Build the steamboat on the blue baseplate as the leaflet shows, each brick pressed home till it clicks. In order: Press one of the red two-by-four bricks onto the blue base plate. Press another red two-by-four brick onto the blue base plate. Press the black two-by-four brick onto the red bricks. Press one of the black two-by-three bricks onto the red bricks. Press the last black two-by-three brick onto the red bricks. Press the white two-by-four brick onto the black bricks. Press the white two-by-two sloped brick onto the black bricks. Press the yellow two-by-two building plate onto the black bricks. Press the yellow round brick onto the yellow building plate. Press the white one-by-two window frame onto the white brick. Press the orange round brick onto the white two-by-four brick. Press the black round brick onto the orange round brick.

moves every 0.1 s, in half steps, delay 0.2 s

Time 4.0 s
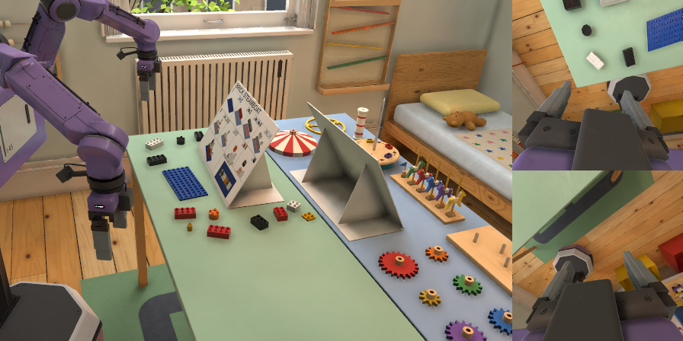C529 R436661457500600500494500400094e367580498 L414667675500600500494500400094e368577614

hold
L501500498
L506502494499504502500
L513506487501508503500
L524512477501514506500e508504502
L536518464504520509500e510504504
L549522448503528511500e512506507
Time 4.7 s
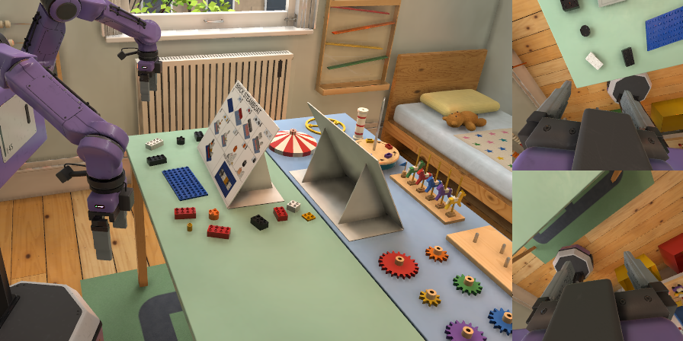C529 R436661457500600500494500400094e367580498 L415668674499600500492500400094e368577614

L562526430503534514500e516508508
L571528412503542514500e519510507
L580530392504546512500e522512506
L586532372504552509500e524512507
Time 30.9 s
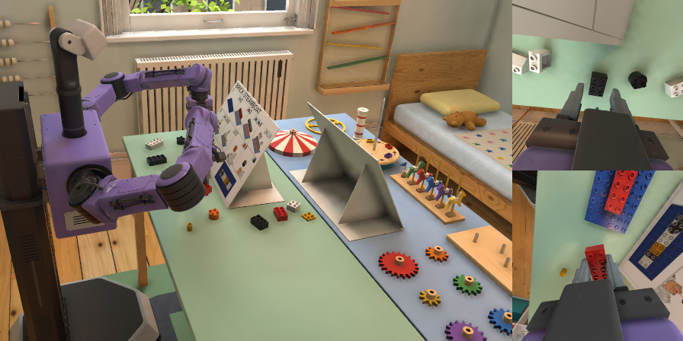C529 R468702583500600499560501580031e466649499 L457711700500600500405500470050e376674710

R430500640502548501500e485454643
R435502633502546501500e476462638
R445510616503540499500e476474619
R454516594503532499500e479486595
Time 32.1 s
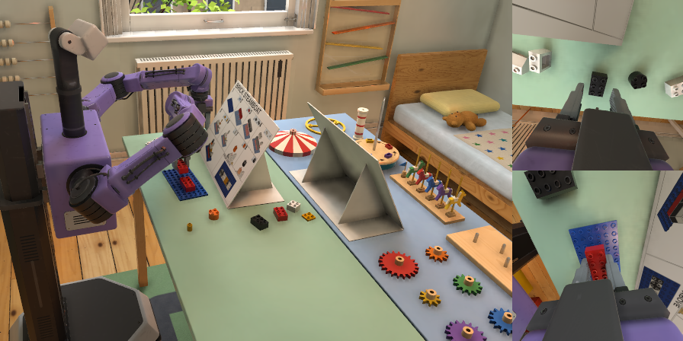C529 R449709621500600500590500544031e463638540 L457711700500600500405500470050e376674710

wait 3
R500512500
R500524500
R502532497
R502530497
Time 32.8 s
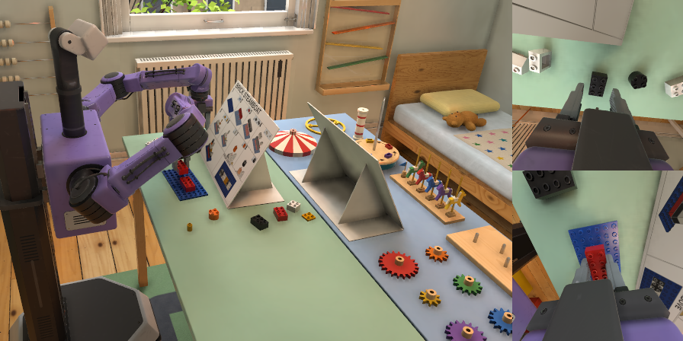C529 R449709621500600500590500544031e463639540 L457711700500600500405500470050e376674710

R503524495
R502518497
R501516498
R500516500
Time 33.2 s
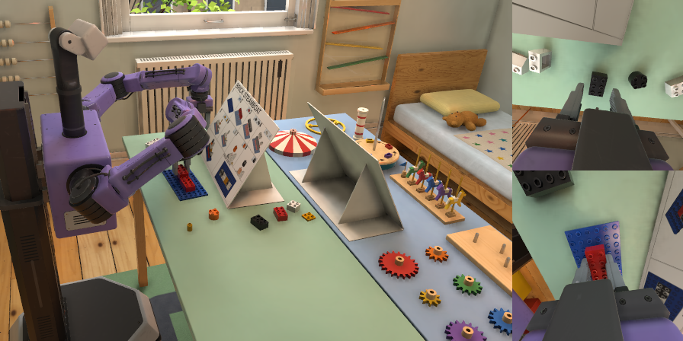C529 R449714621500600500590500544031e464640541 L457711700500600500405500470050e376674710

R500518500
R500520500
R500526500e510516504
R500528500
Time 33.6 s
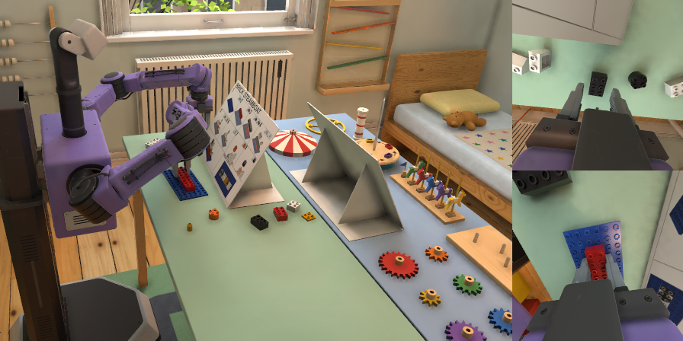C529 R449716621500600500590500544031e464641541 L457710700500600500405500470050e376674710

R500528500
R500522500 L502502501
R500512500
R500502500
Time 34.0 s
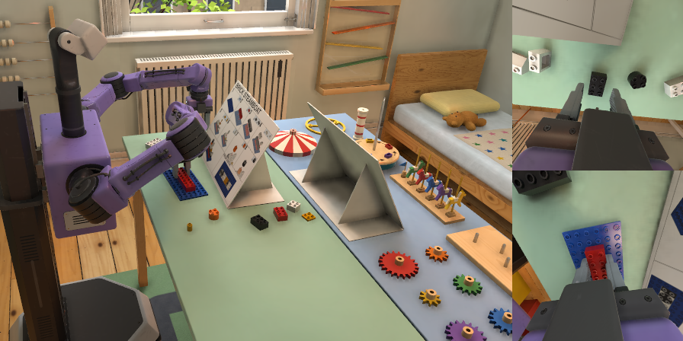C529 R449716621500600500590500544031e465642541 L457710699500600500405500470050e376674710

R500498500
hold
hold
hold
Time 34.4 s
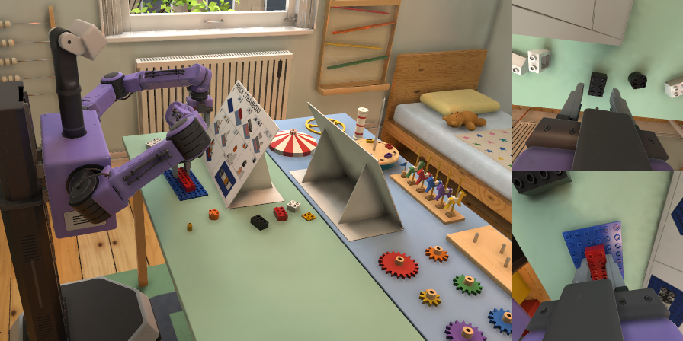C529 R449716621500600500590500544031e465641541 L457711700500600500405500470050e376674710

hold
hold
R500500500500500500514
hold
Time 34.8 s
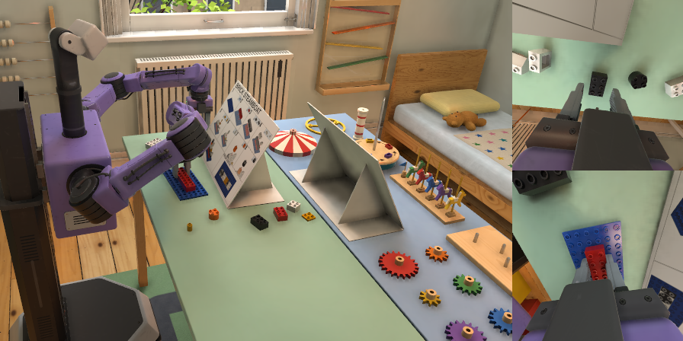C529 R449716621500600500590500544031e465641541 L457711700500600500405500470050e376674710

hold
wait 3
R498478499
R498458499500498500500
R495444504500484500500
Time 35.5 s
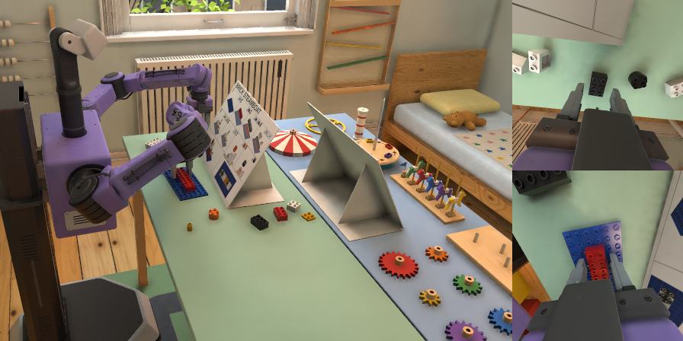C529 R449716621500600500590500544045e465641541 L457711700500600500405500470050e376674710

R492448509500468500500e497496501
R485460517500456500500e502506513
R479470522500448500503e504514521
R473482528500446500500
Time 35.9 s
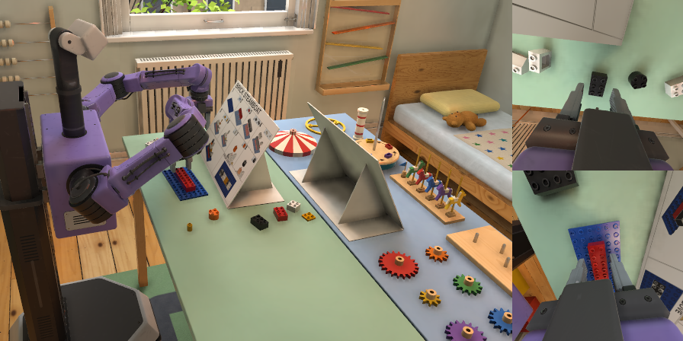C529 R449710621500600500587500549045e464639540 L457711700500600500405500470050e376674710

R470488531500446500500
R468494532500446500500
R468498532500446500500
R468500532500446500500
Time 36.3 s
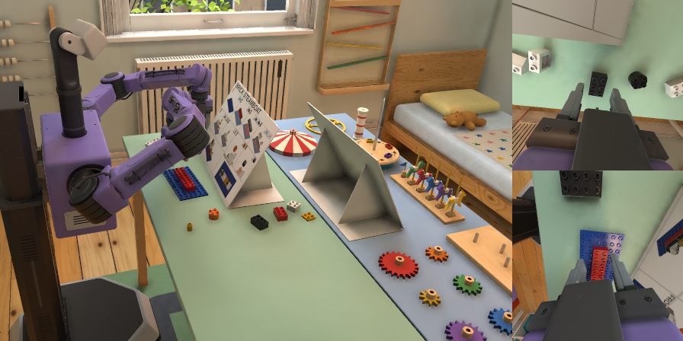C529 R445706625500600500571500571048e464641544 L457711700500600500405500470050e376674710

R468500532500444500503e502528539
R468500532500444500500
R468500532500444500500
R467500534502446501500
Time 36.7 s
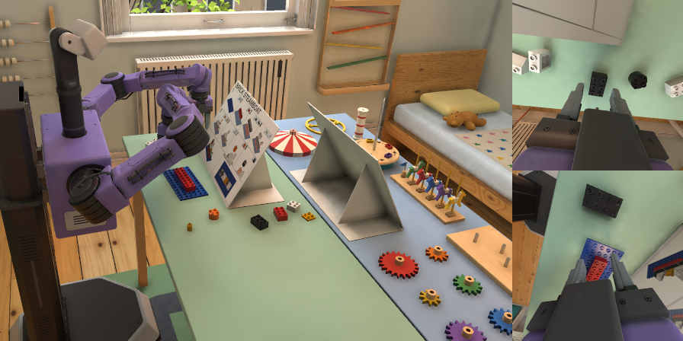C529 R440706630500600499548500588049e463644550 L457711700500600500405500470050e376674710

R467500534502446501500
R467500534502446501500
R468500532500446500500e492528540
R468500532500446500500e492530540
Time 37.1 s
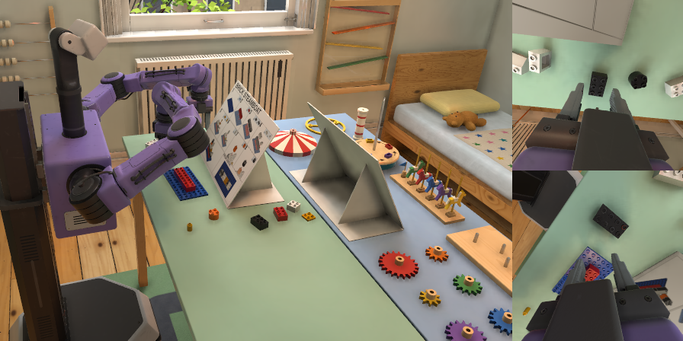C529 R436706635500600500521501598051e463648556 L457711700500600500405500470050e376674710

R468500532500446500500
R468502532500444500500
R468504532502444501500
R468508532502444501500
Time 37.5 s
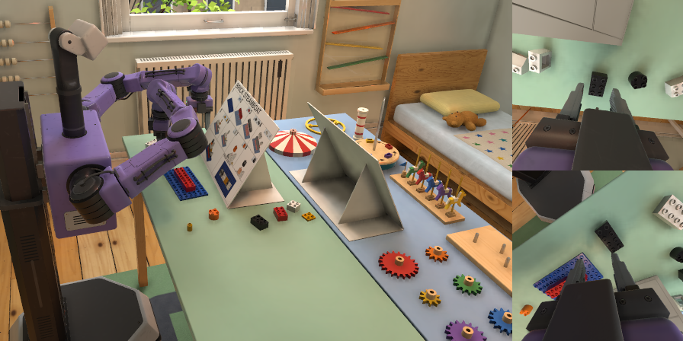C529 R431706640500600499492501600051e461652562 L457711700500600500405500470050e376674710

R471514529502448501500
R476524523501456498500e493538531
R484532514501466498500
R490526508
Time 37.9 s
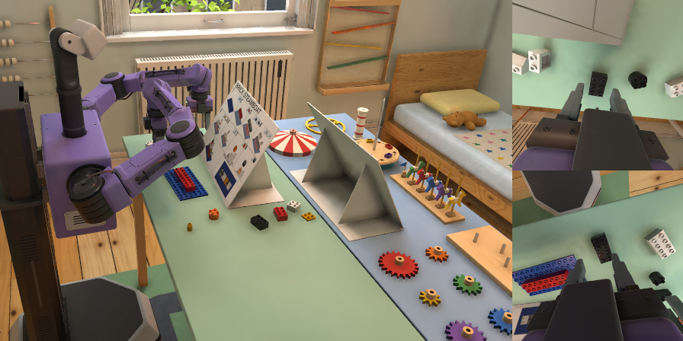C529 R426707645499600500464500593051e459656568 L457711700500600500405500470050e376674710

R498516503
R499506502
R500502500500498500500
hold
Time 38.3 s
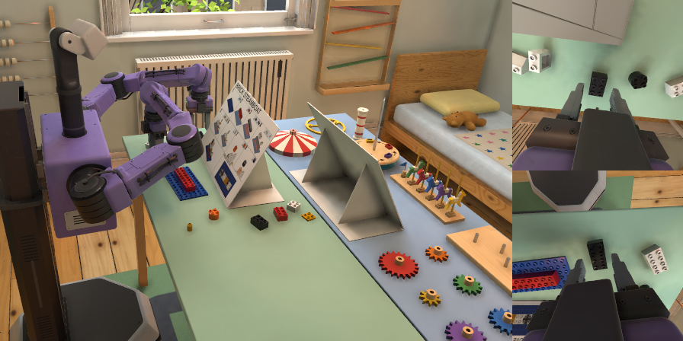C529 R424711647500600500451500587051e459660571 L457711700500600500405500470050e376674710

hold
R500518500
R500534500500502500500
R500546500
R500546500
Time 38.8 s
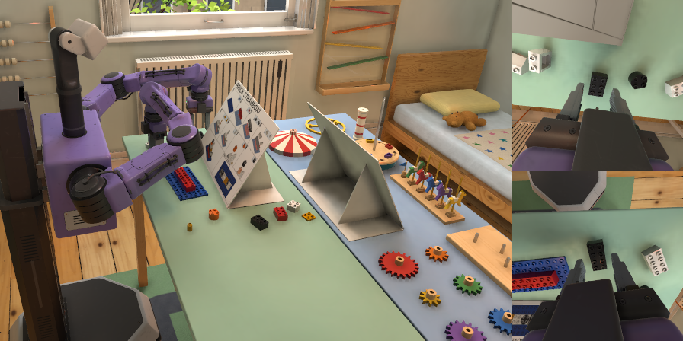C529 R424711647500600500450500586051e459661571 L457711700500600500405500470050e376674710

R500534500
hold
hold
hold
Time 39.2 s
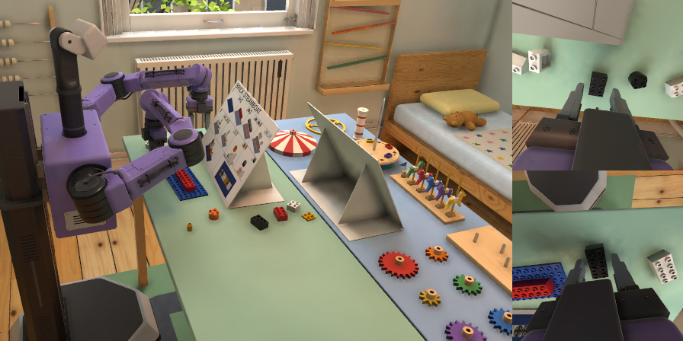C529 R424718647500600500451500587051e460664571 L457711700500600500405500470050e376674710

hold
R501500498500500500460
R501500498500500500460
R501500498500500500461
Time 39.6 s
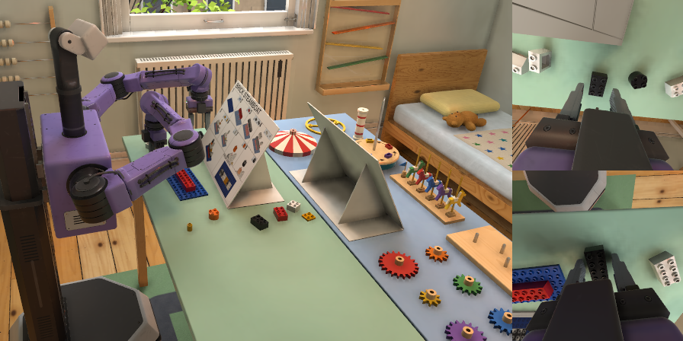C529 R424719647500600500451500587051e460664571 L457711700500600500405500470050e376674710

R500500500
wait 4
R500484500500506500500
R501468498500514500500
R504452493500526500500e496468491
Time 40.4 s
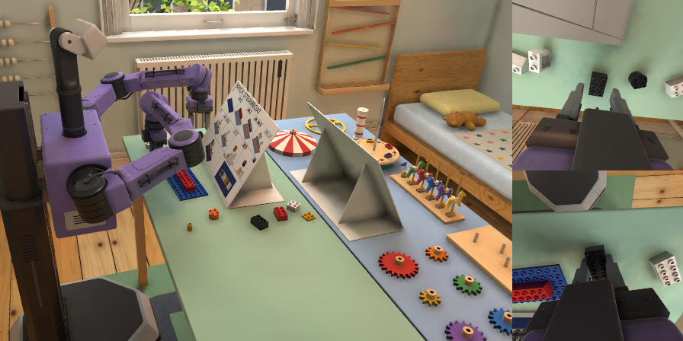C529 R424719647500600500451500587031e460664571 L457711700500600500405500470050e376674710

R510448487500538500500
R516448482500548500500
R520452475500552500500
R525458471500554500500
